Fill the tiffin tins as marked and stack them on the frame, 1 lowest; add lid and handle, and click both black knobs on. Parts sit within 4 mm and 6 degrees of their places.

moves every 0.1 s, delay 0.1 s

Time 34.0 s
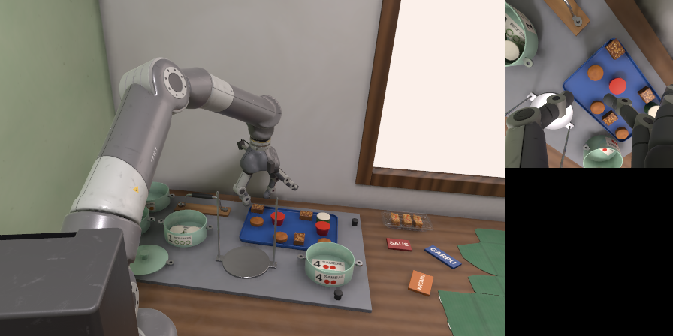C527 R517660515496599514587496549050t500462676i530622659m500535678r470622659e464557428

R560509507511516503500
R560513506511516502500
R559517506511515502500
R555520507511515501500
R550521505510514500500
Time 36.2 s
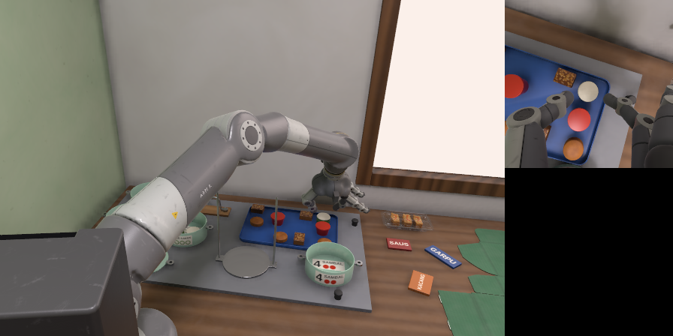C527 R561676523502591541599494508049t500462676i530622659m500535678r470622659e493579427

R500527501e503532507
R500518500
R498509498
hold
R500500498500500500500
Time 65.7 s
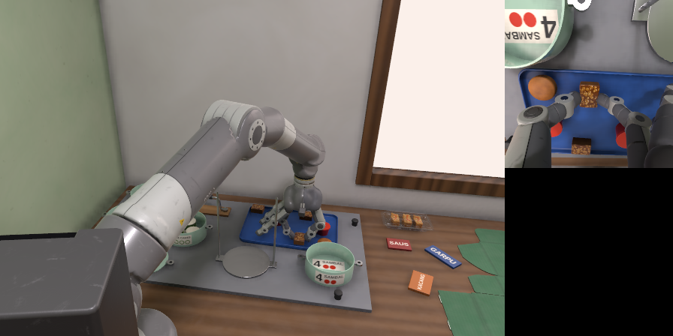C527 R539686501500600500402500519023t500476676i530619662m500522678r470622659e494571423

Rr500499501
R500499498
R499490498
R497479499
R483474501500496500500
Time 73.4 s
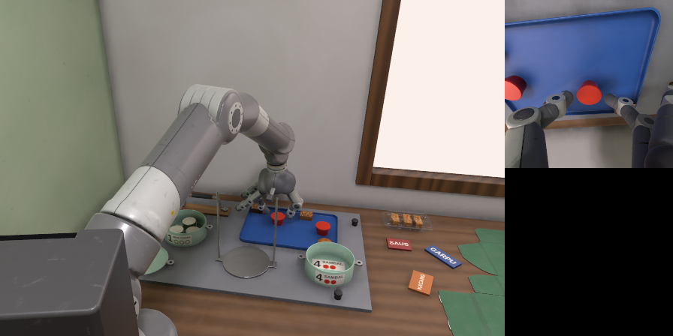C527 R523681522506598519405500531052t500462676i530622659m500537678r470625657e483566426

R500512498
hold
hold
R499500498
Rt500504500i500502498m500496500
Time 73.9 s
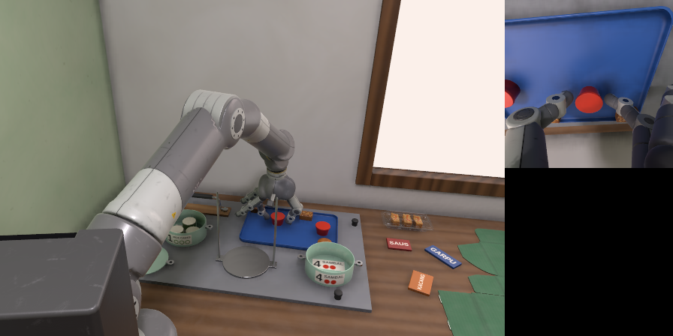C527 R523684522506598519405500530052t500462676i530622659m500537678r470625657e484567427

Rt500505500m500495500
Rt500505500m500495500
Rt500505500m500495500
Rt500505500m500495500
Rt500501500m500498500
Rt500503499i500501499m500494498r500498502
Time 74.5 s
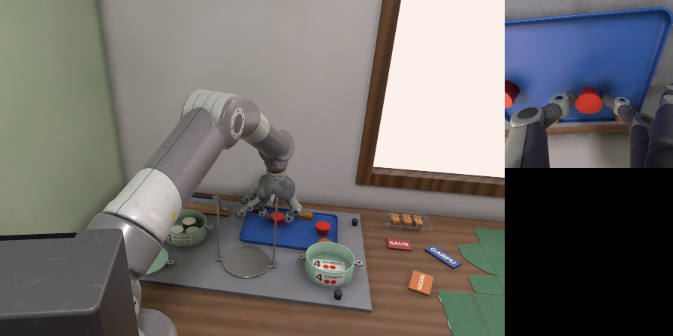C527 R523684522506598519405500530041t500467676i530621660m500531679r470625657e484567427

Ri500498502r500494505
Rt500505499i500496503m500493498r500492507
Ri500495504r500493506
Rr500493505
Ri500495504r500496503
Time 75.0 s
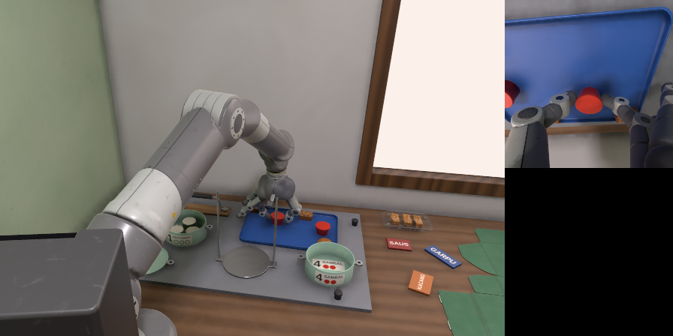C527 R523684522506598519405500530038t500468676i530616664m500530678r470616664e484567427

hold
Ri500498501r500496503
hold
R500498499
R500489499i500497502r500499500
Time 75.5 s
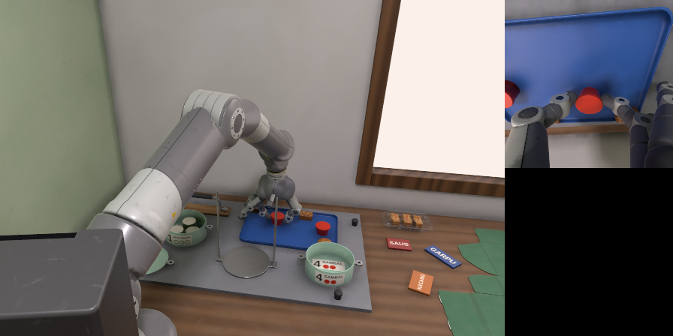C527 R523683522506598519405500530038t500468676i530613666m500530678r470610669e484567427

R501480496i500495503
R508476485501500500500r500499500e499488495
R517478472501501501500i500496502r500496502
R526484460501503502500i500497502r500495503
R530490453501503503500
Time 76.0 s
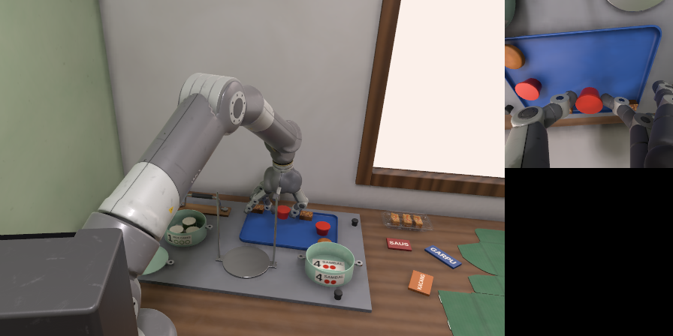C527 R532672509505598521406498533038t500468676i530606670m500530678r470606670e486555419

R531493451501503503500
R531493450501503503500
R531494450500503503500
R531494451500503503500
R529494453501503503500
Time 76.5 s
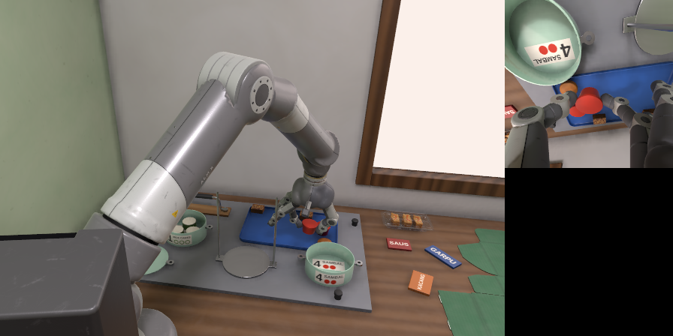C527 R550668483501597522408493538038t500468676i530606671m500530678r470605671e498545402

R527494457501503503500
R521498466
R514503477500501501500
R506504489500501501500
R502501496
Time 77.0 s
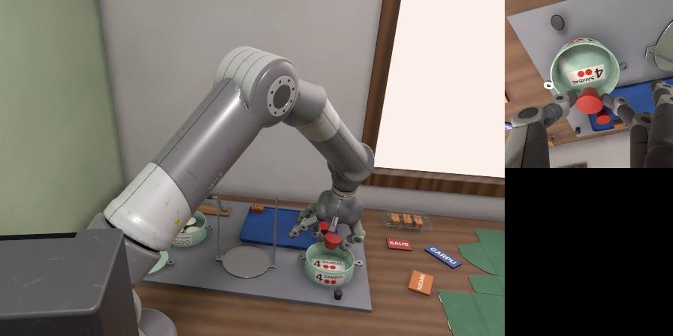C527 R558668470499597523409489541038t500468676i530605671m500530678r470605671e504542393

R500500499
hold
R500502498500500499500
R500512499499497497500
R500522500497495494500
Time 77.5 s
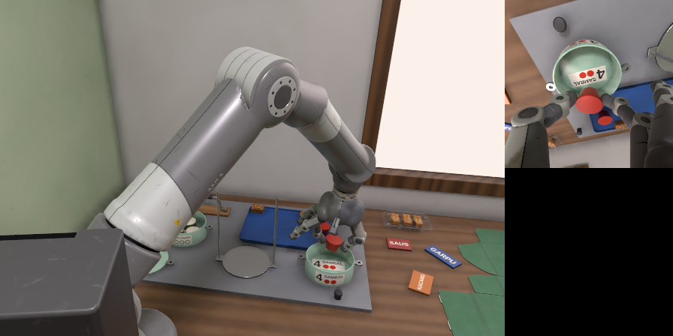C527 R558671470502598522408493538038t500468676i530605671m500530678r470605671e504543394

R500526501497495494500e496515523
R499524500498496495500
R499521498499497497500
R500516498t500503499m500496499
R500509499t500501500m500499500
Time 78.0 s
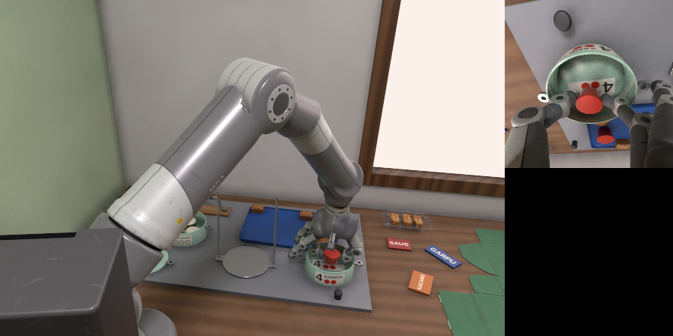C527 R558682470506598519406500533038t500468676i530606671m500530678r470605671e504548400

Rt500499500m500501500
Rt500498500m500502500
Rt500496500m500503500
Rt500496500m500503500
hold
